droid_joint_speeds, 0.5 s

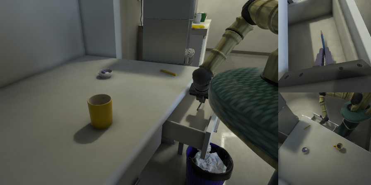R joints 43 82 34 122 40 -73 158, 470 -174 675, 33 -50 -80, -83 -55 0, 6. Torso joints 670. Camera -112 472 1124, 81 -38 -45, -43 -91 0

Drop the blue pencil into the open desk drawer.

[0.04, 0.16, 0.02, -0.10, -0.07, -0.05, -0.07, 1.00, -0.004]
